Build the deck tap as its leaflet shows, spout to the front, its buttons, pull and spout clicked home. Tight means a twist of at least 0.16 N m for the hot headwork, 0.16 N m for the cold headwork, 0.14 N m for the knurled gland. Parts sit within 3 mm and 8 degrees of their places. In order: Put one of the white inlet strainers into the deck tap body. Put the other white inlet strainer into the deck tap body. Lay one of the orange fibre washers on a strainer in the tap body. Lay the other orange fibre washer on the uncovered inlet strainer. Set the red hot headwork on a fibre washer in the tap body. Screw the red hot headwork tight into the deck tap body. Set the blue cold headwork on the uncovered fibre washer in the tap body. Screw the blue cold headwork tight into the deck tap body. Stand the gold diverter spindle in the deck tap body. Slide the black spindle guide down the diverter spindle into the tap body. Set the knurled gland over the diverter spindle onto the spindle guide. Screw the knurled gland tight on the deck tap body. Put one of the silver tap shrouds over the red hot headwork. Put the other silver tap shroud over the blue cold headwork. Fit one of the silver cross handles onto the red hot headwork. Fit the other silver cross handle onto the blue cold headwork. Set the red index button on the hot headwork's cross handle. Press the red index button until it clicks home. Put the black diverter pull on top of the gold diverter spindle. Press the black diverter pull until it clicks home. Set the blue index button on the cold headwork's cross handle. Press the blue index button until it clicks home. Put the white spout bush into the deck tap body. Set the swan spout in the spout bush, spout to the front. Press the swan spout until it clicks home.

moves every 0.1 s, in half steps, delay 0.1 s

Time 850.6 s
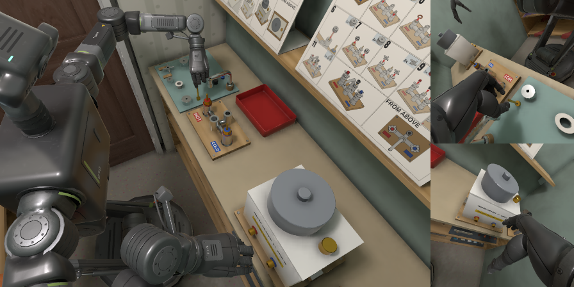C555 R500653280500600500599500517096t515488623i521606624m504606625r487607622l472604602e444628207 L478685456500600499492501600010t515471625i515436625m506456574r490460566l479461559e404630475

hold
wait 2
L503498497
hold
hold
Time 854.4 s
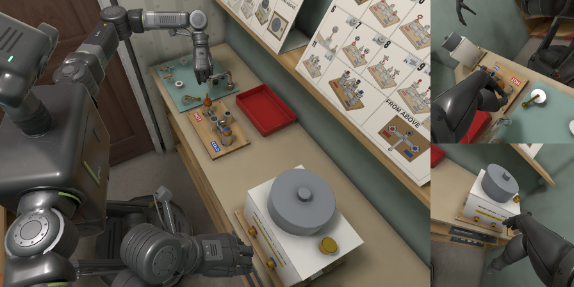C555 R500652280500600500599500517096t515488623i521606624m504606625r487607622l472604602e445628207 L483677450501600498492502600000t515459624i516447625m506456568r490459560l479459554e408629475

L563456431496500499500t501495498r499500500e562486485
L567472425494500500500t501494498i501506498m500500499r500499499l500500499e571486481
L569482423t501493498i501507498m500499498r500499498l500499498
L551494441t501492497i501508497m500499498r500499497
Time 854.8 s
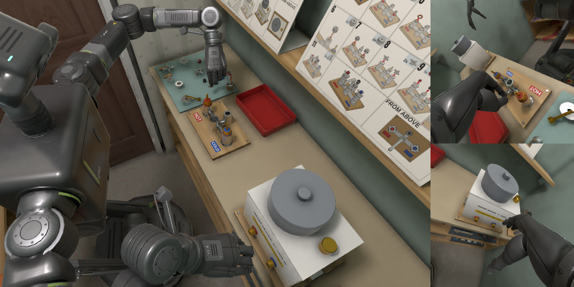C555 R500653280499600500599501517096t515488623i521606624m504606625r487607622l472604602e445628207 L498669434501600494492506600000t515458624i517447625m506456567r490458560l478460554e424626471

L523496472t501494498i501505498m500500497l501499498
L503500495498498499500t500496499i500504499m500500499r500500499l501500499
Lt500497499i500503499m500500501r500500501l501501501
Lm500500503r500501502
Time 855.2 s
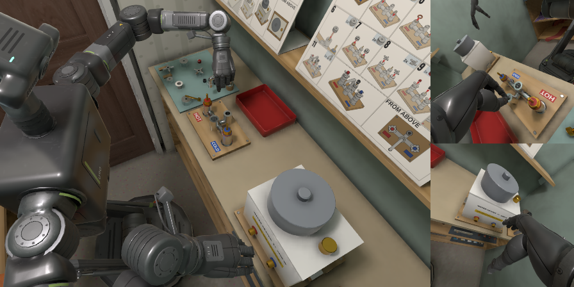C555 R500653280500600500599500517096t515488623i521606624m504606625r487607622l472604602e445628207 L501669430501600493491507599000t515458624i516447626m507456565r490458558l479459553e427627470

hold
Li501503499r500500501l500500501
L490502509501500498500t500501499i500499500m500501502r500500502l500500502
L477508520502500491500t500509500i499491500m500501504r500502503l500501504
